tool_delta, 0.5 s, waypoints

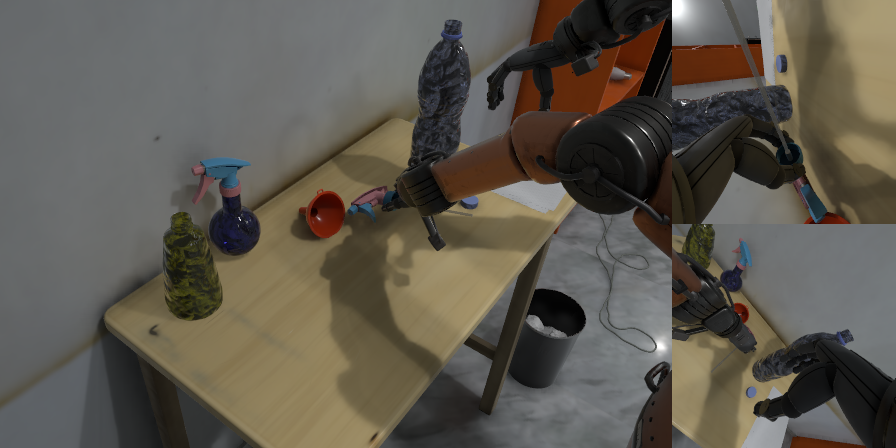R 279 431 801, 0 100 0, -78 0 62, 61, tips 13 2 104, 18 75 106, 3 77 105, -10 77 102. L 118 642 848, -54 74 40, -60 0 -80, 26, tips 13 -19 104, 20 -56 105, 5 -58 105, -8 -34 49. Camera 1421, 2 63 77, 100 -3 0

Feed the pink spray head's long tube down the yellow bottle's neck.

R500500500500500500468t501526497i500483499m500487499r500492500 L440521400517462513486t501473491i498513496m500515495r500498497
